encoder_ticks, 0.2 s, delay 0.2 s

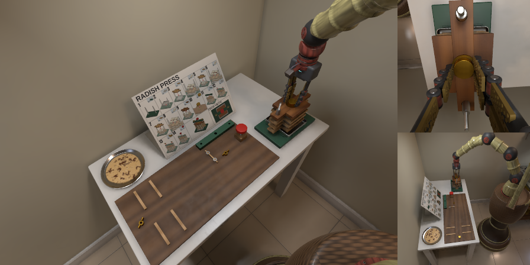R joints 0 32 26 75 0 47 53, 700 -1 166, 0 0 -100, 80 60 0, 33. Torso joints 255. Camera 47 335 801, 62 6 -78, -1 -100 -8
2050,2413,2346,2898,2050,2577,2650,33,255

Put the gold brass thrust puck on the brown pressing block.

2050,2412,2346,2898,2051,2578,2650,45,255
